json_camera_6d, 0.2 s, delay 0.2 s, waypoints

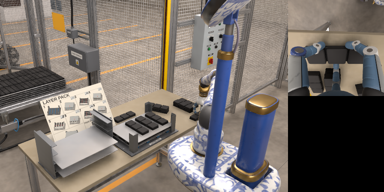R 403 132 2021, -2 90 43, -96 10 -24, 63, tips 0 -39 146, 32 16 146, -37 22 146. Base. Camera 1773, 1 -90 -43
{"arm": {"position": [0.403, 0.132, 2.021], "rotation": [0.263, 0.420, -0.869, -0.965, 0.099, -0.245], "gripper": 0.063, "thumb": [0.000, -0.039, 0.146], "index": [0.032, 0.016, 0.146], "middle": [-0.037, 0.022, 0.146]}, "base": [0.000, 0.000, 0.000]}

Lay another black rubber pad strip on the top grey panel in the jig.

{"arm": {"position": [0.399, 0.067, 1.988], "rotation": [0.352, 0.414, -0.840, -0.936, 0.142, -0.322], "gripper": 0.044, "thumb": [0.000, -0.027, 0.143], "index": [0.019, 0.016, 0.143], "middle": [-0.018, 0.009, 0.141]}, "base": [0.000, 0.000, 0.000]}
